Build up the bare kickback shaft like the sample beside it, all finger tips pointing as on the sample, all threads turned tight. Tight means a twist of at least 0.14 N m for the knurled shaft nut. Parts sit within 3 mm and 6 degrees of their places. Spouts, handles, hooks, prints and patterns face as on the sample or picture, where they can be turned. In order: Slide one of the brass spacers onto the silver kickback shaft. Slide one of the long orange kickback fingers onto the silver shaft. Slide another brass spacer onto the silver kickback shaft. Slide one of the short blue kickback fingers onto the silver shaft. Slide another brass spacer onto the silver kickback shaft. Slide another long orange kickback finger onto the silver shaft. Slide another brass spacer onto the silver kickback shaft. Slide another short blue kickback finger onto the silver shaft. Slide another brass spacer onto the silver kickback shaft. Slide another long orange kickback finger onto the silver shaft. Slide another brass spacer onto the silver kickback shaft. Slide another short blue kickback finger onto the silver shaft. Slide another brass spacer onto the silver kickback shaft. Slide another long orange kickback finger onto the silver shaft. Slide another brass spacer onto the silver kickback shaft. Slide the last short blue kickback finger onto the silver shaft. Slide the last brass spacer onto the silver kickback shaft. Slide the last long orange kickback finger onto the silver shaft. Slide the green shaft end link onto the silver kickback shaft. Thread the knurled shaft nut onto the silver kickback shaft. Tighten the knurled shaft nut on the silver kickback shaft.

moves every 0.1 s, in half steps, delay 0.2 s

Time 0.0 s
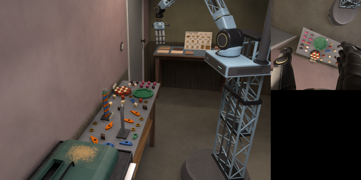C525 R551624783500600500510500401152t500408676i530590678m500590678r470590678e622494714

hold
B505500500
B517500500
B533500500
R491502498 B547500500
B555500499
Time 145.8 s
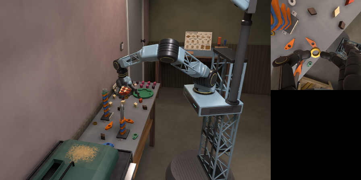C525 R477698644512599504594488532026t500474658i530595676m500523660r470594676e548587565

R490456399498510501500
R492458399498510501500e548498463
R490462397499508498500
R491468401499508498500
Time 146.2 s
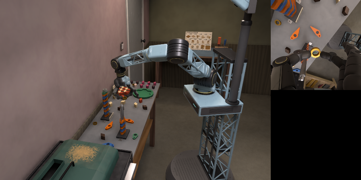C525 R476690626512599503596488527026t500474658i530595676m500523660r470594676e557586559

R490478416498506501500
R491488434498506501500
R492496454
R494502470500502500500e505512486
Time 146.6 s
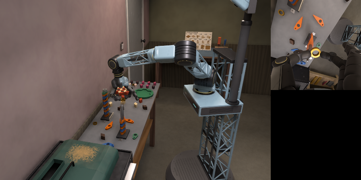C525 R474684606512599503597488521026t500474658i530595676m500523660r470594676e565586552

R498502486
R500500494
hold
hold
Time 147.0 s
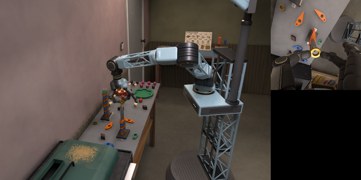C525 R473683599512599503597488519026t500474658i530595676m500523660r470594676e567588549

R499510502498500501500
R499520502
R499524502498500501500
R498522501498500501500
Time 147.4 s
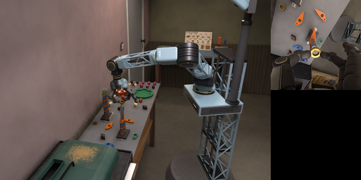C525 R473684599512599502597488519026t500474658i530595676m500523660r470594676e566588549

R498522501
R499524502
R500526500498500499500
R502528501493500498500
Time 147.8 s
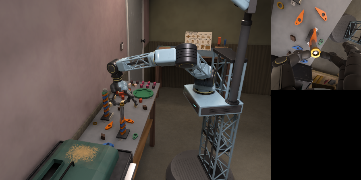C525 R472690599512599501597488519026t500474658i530595676m500523660r470594676e564590549

R501532504482500496500
R499534502474500496500e458490538
R499534504465500495500e447488551
R499536502461500494500t500509496m500485493
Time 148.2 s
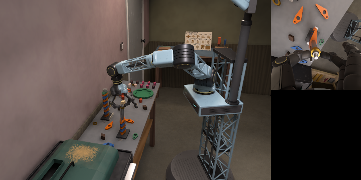C525 R473695599513599496597488520026t500474658i530595676m500522660r470594676e561590552

R499538502459500492500
R501538502459500492500
R501536502463500493500
R501534502467500494500
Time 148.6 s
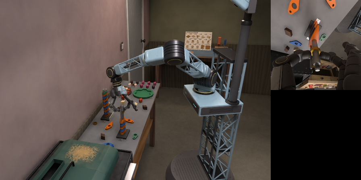C525 R473703599518594471597489523024t500474658i530595676m500521660r470594676e549588563

R500534500476500496500e452524537
R500536500484502496500e464528520
R499536498t500507497m500489495e475526507
R499532498498500499500t500506498m500491496e484520502
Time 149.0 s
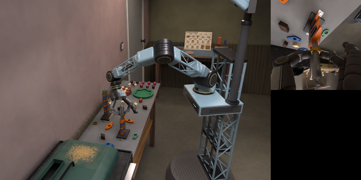C525 R473709599522584450596490526023t500474658i530595676m500521660r470594676e537591575

R500520500t500506497m500489495e493512498
Rm500491495
Rt500504498m500492495
R500502500500500500500t500505498m500490495
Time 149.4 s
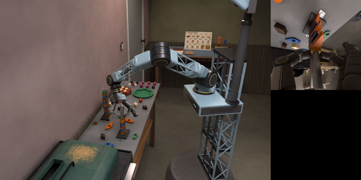C525 R473716598523582447596490526024t500475658i530595676m500522661r470594676e533595576

Rt500504498m500492496
Rt500501500m500497499
Rt500499500m500500501
Rm500501500
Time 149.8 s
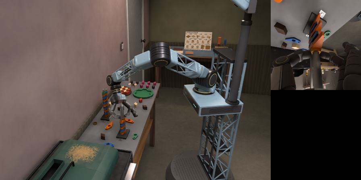C525 R472716598522582447596490526024t500475658i530595676m500522660r470594676e533595576

Rt500498500
Rt500498500m500502500
Rt500496500m500504500
Rt500494500i500510495m500508500r500510495
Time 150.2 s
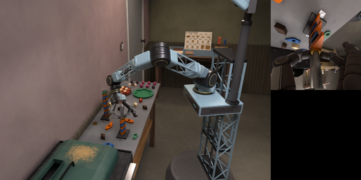C525 R472716598522582447596490526026t500473658i530595676m500523660r470594676e533595576

Rt500491501i500517491m500510500r500519489
Ri500517490r500520488
Rt500495500i500516489r500519488
Ri500513491r500513491
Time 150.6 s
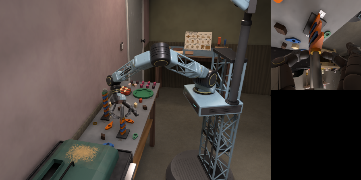C525 R473716598523582447596490526041t500467658i530607670m500531660r470607670e533595576

Ri500509493r500508494
Ri500506495r500503497
R499498502r500501498
R489490515501492502500i500503497r500502498
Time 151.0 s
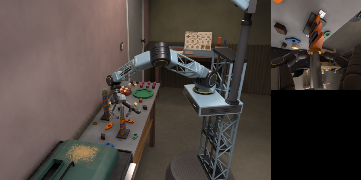C525 R473716598523582448596490526047t500464658i530620661m500534661r470623658e533595576

R476482527503482505500i500505496r500505496
R456478530504470507500i500503497
R437478521504462509500i500505496r500503497e475524515
R421486498505460513500i500505496e473534507
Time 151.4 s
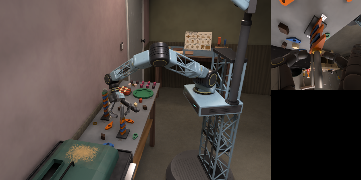C525 R468713603526584452593492537047t500464658i530621660m500534661r470624657e531596578

R412496473506460515500e475540500
R413500451503460518500i500502498e479540497
R413506438501464518500e482540494
R423512427499470521500e487536489
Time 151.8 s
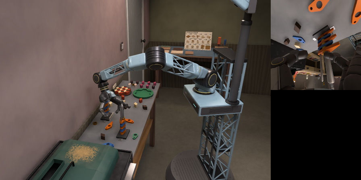C525 R451711599530588463578499562047t500464658i530625657m500534661r470625656e525604579

R433518418499478521500
R450524410497488521500
R464532404495496522500
R480538400493504520500e527508454
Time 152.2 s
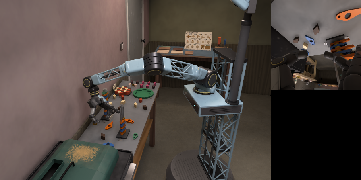C525 R437714586526591468567507574047t500464658i530625657m500534661r470625656e523610578

R490542397493508520500e532506448
R496544398493510520500e536504447
R498544399493510520500e536504449
R499546403493510520500e535506452
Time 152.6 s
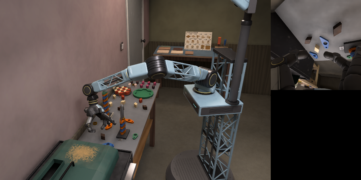C525 R433722565513592464566519573047t500464658i530625657m500534661r470625656e527612570

R498544407492510519500e534508456
R500542428494508516500
R499540451497506511500
R502534475
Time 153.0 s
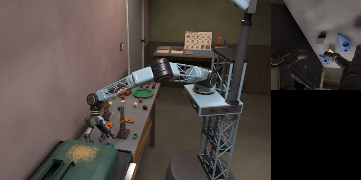C525 R432731546499591459567531568047t500464658i530625657m500534661r470625656e534614560

R501526487499502502500
R501514498
hold
hold
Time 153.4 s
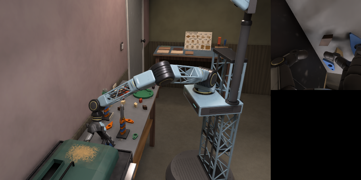C525 R432737541495591458567534566047t500464658i530626656m500534661r470625656e535617557

hold
R496504516i500498501
R489504530
R486504541i500498502e484504517
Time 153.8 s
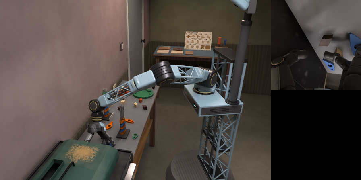C525 R432737541495591459567533567047t500464658i530626656m500534661r470625656e535617557

R484504541i500497503e484504517
R488504534i500497503
R492500525i500497503
R495490514
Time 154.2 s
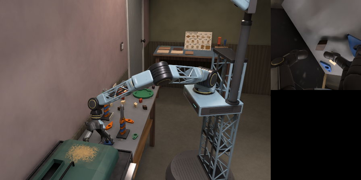C525 R429737548495591460567533566047t500464658i530626656m500534661r470625656e533618559

R497474505
R501464502
R502464501i500501499
R500478500
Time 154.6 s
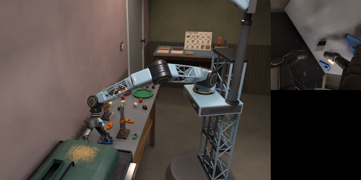C525 R428734550495591459567534566047t500464658i530623658m500534661r470625656e532616561

hold
Ri500501499
hold
R503500503
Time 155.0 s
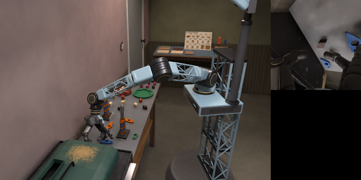C525 R428730550495591458567534566047t500464658i530624657m500534661r470625656e532613562

R515498511508494500500e511500487
R530498521516484498500e519500478
R541508537524470498500e520508474
R543522555531460498500
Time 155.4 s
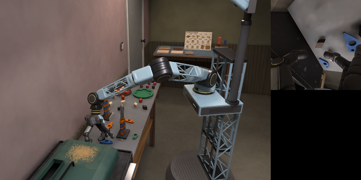C525 R430730552496592461565532569047t500464658i530625657m500534661r470625656e533613561

R540536566535452501500
R538544567536448505500
R534550566535448507500
R530554558531452508500e526536458
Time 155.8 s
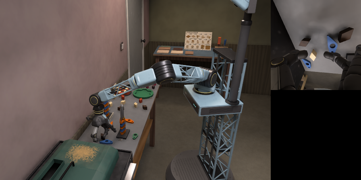C525 R440736565504599485536513592047t500464658i530625657m500534661r470625656e538616555

R519554542522464507500e520536466
R513552526516476504500
R504540514
R502530506505496503500
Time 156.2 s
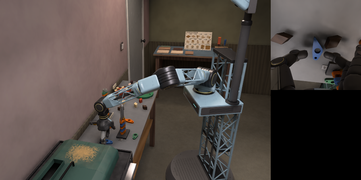C525 R444746575502600501512499599047t500464658i530625657m500534661r470625656e541621549

hold
R502504499
hold
hold
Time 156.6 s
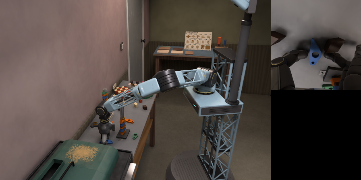C525 R444751576500600504508496600047t500464657i530625657m500534661r470625656e541625548

R500502500t500501500m500499499
R500504500t500504500m500496499
Rm500495500
Rm500495500
Rt500505500m500495500
Rt500505501m500495500
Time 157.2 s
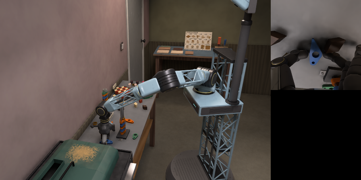C525 R444751575500600503508497600042t500466657i530625657m500531660r470625656e541625548

Rt500505501m500501500
Rt500502500i500499501m500495498r500499501
Rt500508497i500494505m500484493r500493506
R501502502t500513494i500493506m500474487
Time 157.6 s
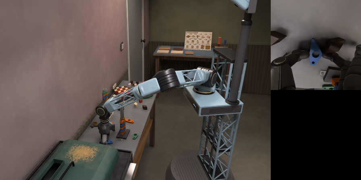C525 R444751575500600503508497600035t500470658i530625657m500528660r470625657e541625548

R501488502t500515493i500492506m500474486r500492506
R502470501499504498500t500517493i500492506m500473486r500492506
R502442501499508498500i500492506r500492506
R503420505501512498500i500492505r500492505e516464500
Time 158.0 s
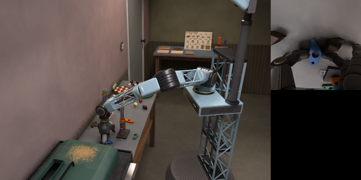C525 R445749576501600503509497600032t500470657i530615664m500525659r470616664e542623548

R503406518501518498500i500492505r500492505e516458504
R499402535501522496500i500492505r500492505e509458512
R497402550501526496500t500517492i500492505r500492505
R499406558501528496500i500492505r500492505
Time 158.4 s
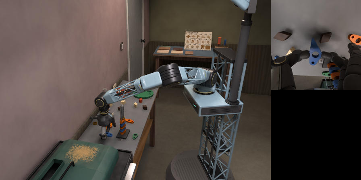C525 R445734578502600504519496598032t500470657i530607670m500525659r470607670e544617548

R505408559499532496500
R513410559499536496500e504458522
R521410550499540496500e514460513
R528410544499546498500e521458509
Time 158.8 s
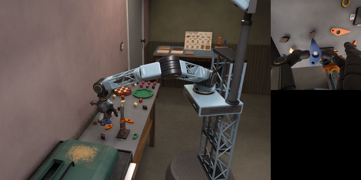C525 R446714589505600502539496592032t500471657i530599675m500526659r470599675e545607553

R535412538500552500500e528456505
R542418533500558500500e534460497
R547426523500564500500e543468489
R552434515502566501500e549474481
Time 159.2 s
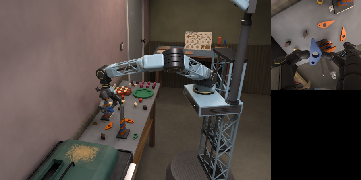C525 R453694599506600499572496569032t500471657i530598676m500526659r470598676e551596555

R554448509502564501500e553482474
R552460501502560501500e550490470
R545480497502550501500e542502470
R532492496502536501500
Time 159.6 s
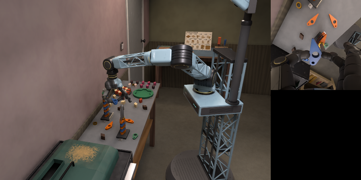C525 R462684601504600498594497534032t500471657i530598676m500526659r470598676e559591552

R518498497502518499500
hold
hold
hold
